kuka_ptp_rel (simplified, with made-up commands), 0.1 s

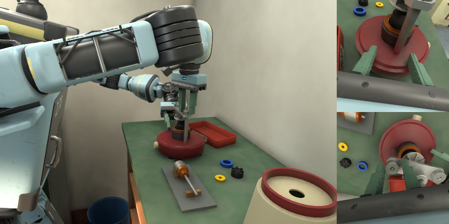R joints 120 11 -100 83 -74 85 41, 481 -9 171, 0 0 -100, -49 87 0, 33. L joints 74 45 -72 88 -50 57 -76, 488 106 66, -8 -89 -45, -100 8 0, 60. Torso joints 489. Base. Camera 221 -726 399, 25 92 -30, 97 -25 3

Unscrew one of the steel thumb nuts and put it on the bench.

R: PTP_REL {A1 1.05, A2 -0.33, A3 -1.61, A4 -0.02, A5 1.38, A6 -1.13, A7 11.33}
L: PTP_REL {A1 -0.11, A2 -0.04, A3 -0.02, A4 -0.12, A5 0.04, A6 0.02, A7 -0.10}
